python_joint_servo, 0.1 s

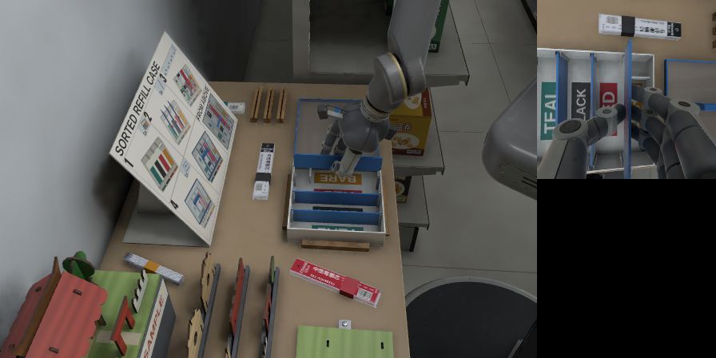R joints 16 45 40 142 59 -39 27, 444 154 83, 36 10 -93, 55 -83 13, 0, tips 0 -12 174, 30 10 178, 0 10 178, -30 9 177. Torso joints 852. Base. Camera -27 861 894, 49 -50 -71, -75 -66 -4
arm.servo_j([0.271, 0.782, 0.694, 2.485, 1.026, -0.688, 0.463])
arm.gripper.move(0.000)
arm.move_thumb(0.000, -0.012, 0.174)
arm.move_index(0.030, 0.010, 0.178)
arm.move_middle(0.000, 0.010, 0.178)
arm.move_ring(-0.030, 0.009, 0.177)
torso.move(0.852)
base.move(0.000, 0.000, 0.000)

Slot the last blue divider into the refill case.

arm.servo_j([0.240, 0.803, 0.677, 2.473, 1.041, -0.719, 0.472])
arm.move_thumb(0.000, 0.000, 0.169)
arm.move_index(0.030, 0.002, 0.175)
arm.move_middle(0.000, 0.003, 0.174)
arm.move_ring(-0.030, 0.002, 0.175)
